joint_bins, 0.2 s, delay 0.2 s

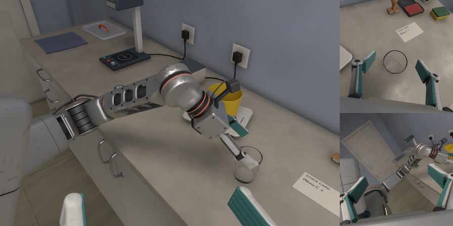R joints 88 30 -1 143 -113 96 33, 326 -92 1323, 30 95 -7, 87 -31 -38, 144. L joints 86 27 -53 99 -146 95 -7, 706 59 1027, 53 -46 -71, -65 -76 0, 104. Torso joints 200. Camera 246 -198 1520, 49 62 -61, 78 -63 -1

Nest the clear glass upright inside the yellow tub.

128 128 128 128 128 128 128 255 128 128 128 128 128 127 128 171 128
